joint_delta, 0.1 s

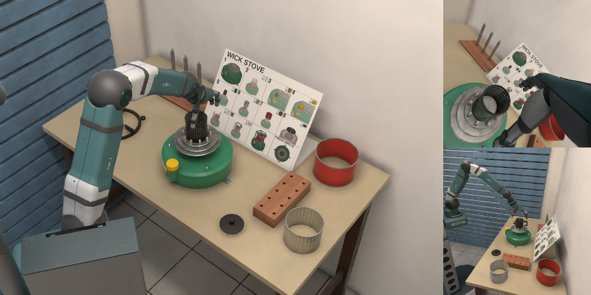R joints 44 23 105 15 0, 493 -392 254, 0 0 -100, 72 -69 0, 96, tips 15 -18 120, 21 113 120, 4 114 120. Torso joints 667. Base. Camera -827 -122 1427, 69 -17 -70, -24 -97 0

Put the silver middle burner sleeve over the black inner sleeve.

R554496534469497500t498491494i500507496m500507495
